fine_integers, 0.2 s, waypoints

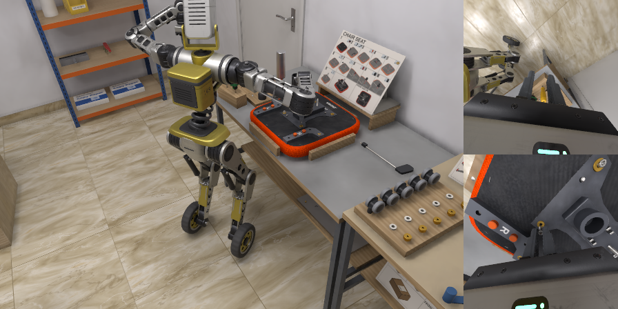R 231 -398 121, -1 0 -100, 90 43 -1, 10. L 317 331 332, 0 0 -100, 98 18 0, 26. Base. Camera -1185 -997 1127, 63 46 -62, 54 -84 -7
23129,-39772,12137,-16781,-26525,78,967,31727,33150,33150,-20165,-24080,-35,2582,0,0,0

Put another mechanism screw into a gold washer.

23263,-39770,11287,-16787,-26536,-57,0,31729,33151,33152,-20166,-24081,-36,2581,0,5,3
